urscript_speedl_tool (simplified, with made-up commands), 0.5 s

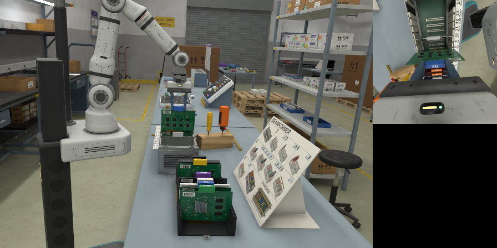R -23 300 1438, 0 100 0, -100 0 -5, 49. Base. Camera 549, 1 26 97, 100 -5 0

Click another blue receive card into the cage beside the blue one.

speedl(in_tool([0.004, 0.000, 0.049, 0.00, 0.00, 0.00]), a=5)
rq_move(163)
set_base([0.000, 0.000, 0.000])
